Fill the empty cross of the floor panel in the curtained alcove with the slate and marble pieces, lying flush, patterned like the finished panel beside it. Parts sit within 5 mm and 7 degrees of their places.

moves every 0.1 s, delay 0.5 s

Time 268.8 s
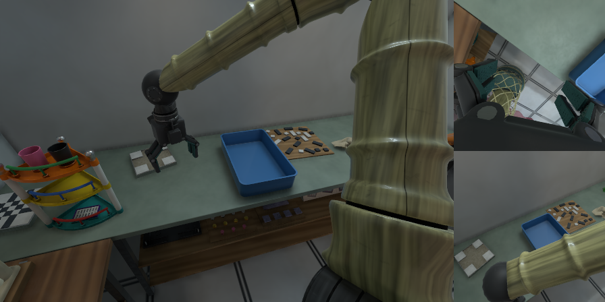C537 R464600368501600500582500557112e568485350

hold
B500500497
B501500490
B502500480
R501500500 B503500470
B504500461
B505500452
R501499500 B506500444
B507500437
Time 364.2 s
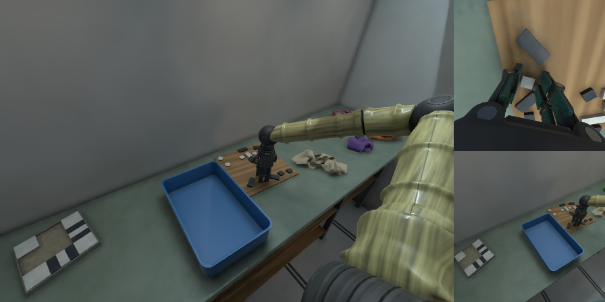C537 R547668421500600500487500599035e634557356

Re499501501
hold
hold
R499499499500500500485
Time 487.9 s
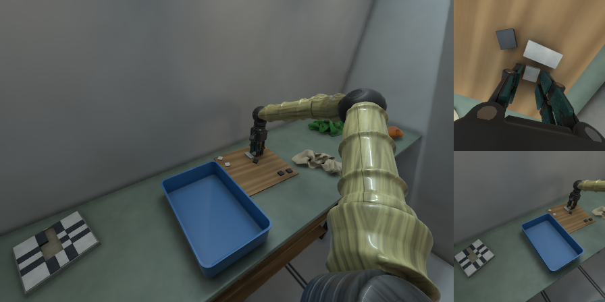C537 R547671475500600500440500580028e600561380

hold
R499493499
R499486498500501500500
R497475497500503500500
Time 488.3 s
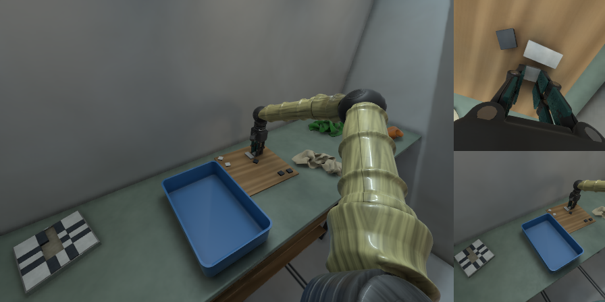C537 R547671475500600500440500580025e600561380

R492467493500505500500
R481462485500506500500e508484493
R471462477500507500500e506483494
R463467471499508500500e502483495
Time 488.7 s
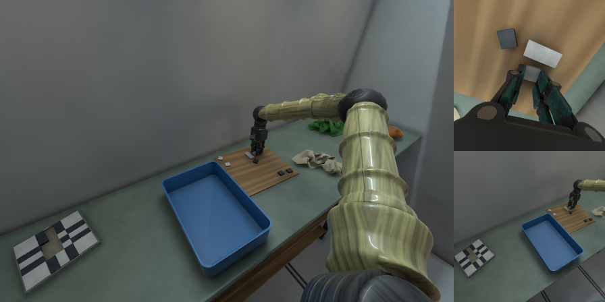C537 R547669475500600500440500580025e600561380

R458474468499508500500e497485498
R455480466499508500500e494485499
R455484466499508500500e491487501
R455488465499509500500e488488502
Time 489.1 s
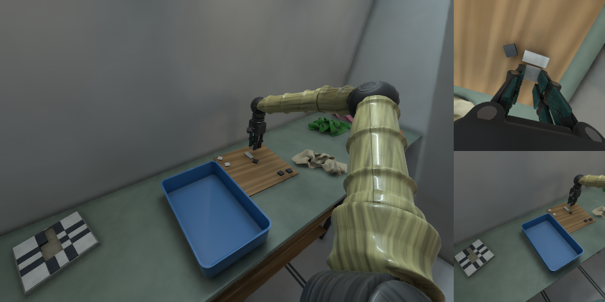C537 R541655470500600501447499584025e603555376

R455491466500509500500e485487503
R455494466500508500500e483488504
R457495466499508501500
R457497466499508501500
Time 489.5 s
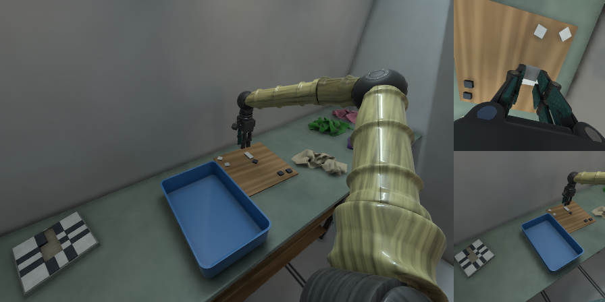C537 R521644455500600500459500591025e601545375

R455497466499508501500e475486505
R453496464500508500500e472487505
R454497464500508500500e470487505
R454499465500508501500e467487505
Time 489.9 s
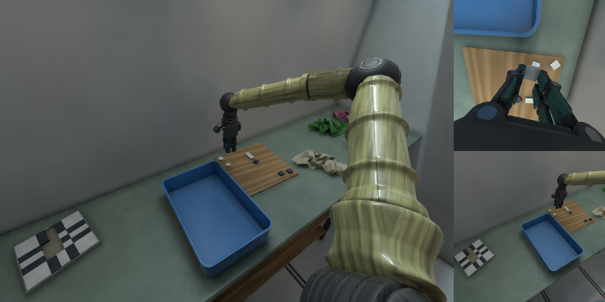C537 R503641441501600501471500596025e595539377

R455500466499508501500e466488504
R455500465499508501500e463488503
R455499465500508500500e462488502
R454499464500508500500e460489502
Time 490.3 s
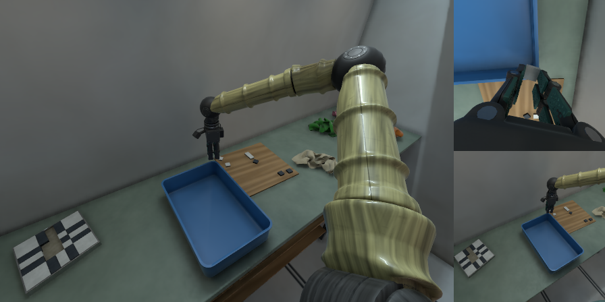C537 R486640428501600501481499598025e586534379

R455500465499508500500e459490501
R455499466499509501500e458490499
R455499465500509501500e457490497
R454499464500508501500e456491495
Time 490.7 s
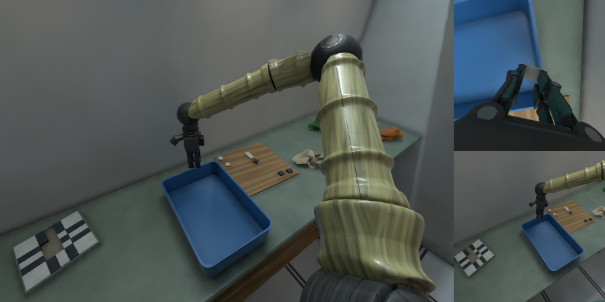C537 R466640413500600500494500600025e570528380

R455499465500507500500e455493494
R455500466500508500500e455494493
R455500466500508501500e455494491
R456500466500508501500e455495489
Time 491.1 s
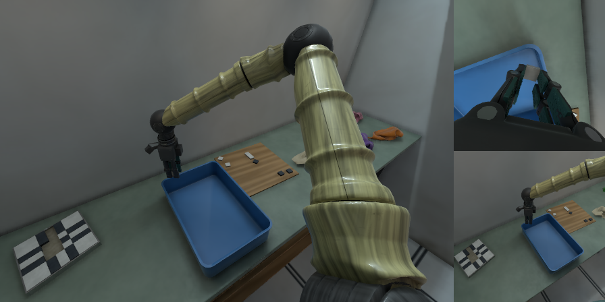C537 R446640397500600500507500600025e552523380

R455499464499508501500e454497488
R455500465499508500500e454498486
R455501466500508500500e454499485
R455502465500508501500e455500483
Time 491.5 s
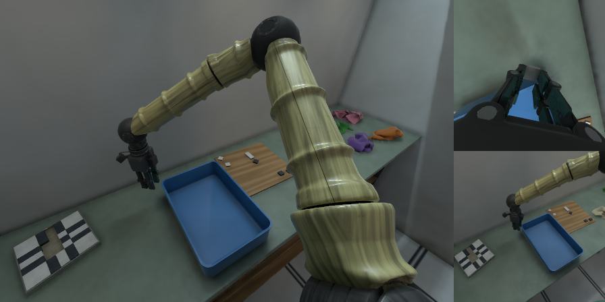C537 R427640382501600500519499598025e532520378

R456503465500508501500e456502482
R456505465500509501500e455506481
R455506466500509500500e455506479
R456509466500508500500e455508477
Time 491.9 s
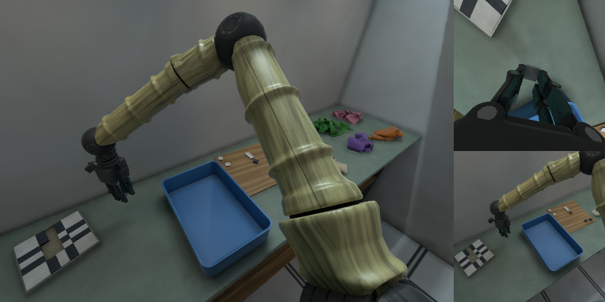C537 R407640367501600500531500595025e511518372

R456511466500508501500e457511477
R457514467500508501500e458515477
R459518468500508501500e459517476
R463523471500507501500e462520478
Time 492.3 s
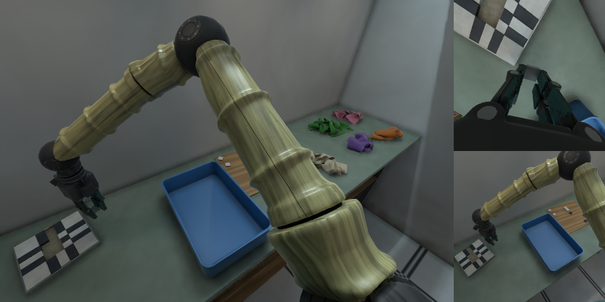C537 R388642352500600500543500590025e491519364

R469527476500507501500e466523481
R478529484500506501500e474521485
R487528490500505501500e482519491
R494521496500503501500e490513496
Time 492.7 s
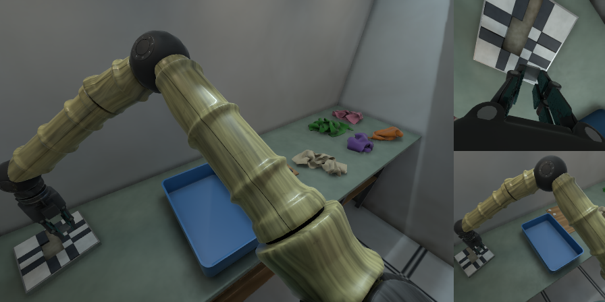C537 R369648338501600500554500584025e471524354

R499515499500502500500e494509498
R500508500e497505499
R500505499501501500500e499503500
Re500501500
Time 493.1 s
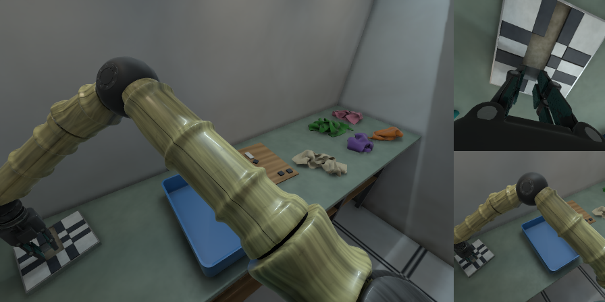C537 R357659328501600500562500579025e457534345

R500501500500500500500
hold
hold
R500501500
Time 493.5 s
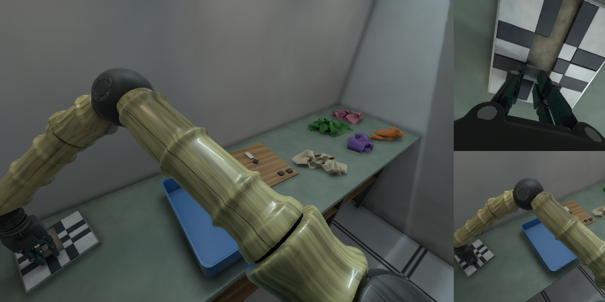C537 R356665328500600500564500577025e453538344

R500503500
R500504500
R500504500
R500502499
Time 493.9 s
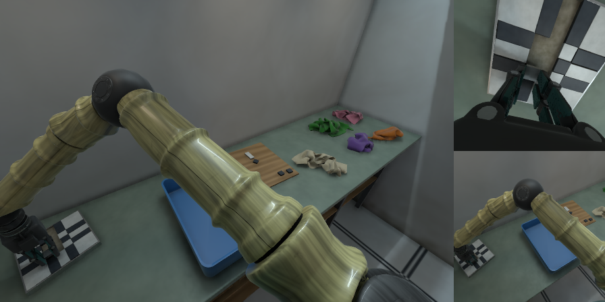C537 R356666328500600500564500577025e453539344

R500500497
R500500497
R500501499
hold
